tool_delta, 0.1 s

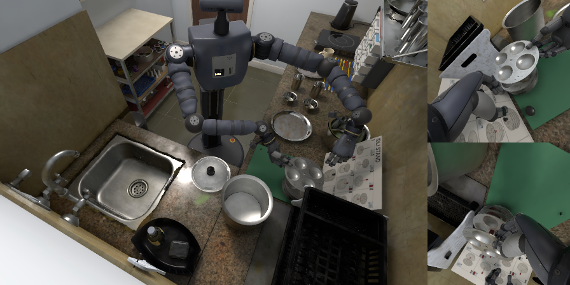R 365 869 496, 76 -3 -65, -3 100 -7, 0, tips 16 40 123, 22 52 125, 4 51 125, -12 55 119, -26 49 109. L 549 834 516, 0 100 0, 50 0 87, 34, tips 14 -22 125, 23 -71 125, 6 -72 126, -10 -40 66, -22 -39 59. Base. Camera 1028, 1 81 59, 100 -1 0

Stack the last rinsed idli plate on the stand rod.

R499506512501500499501t503537478i497479489m501490495r500500500l501498499 L501500500500500500501t500501500i500500500r500500500l500500499 B500500500
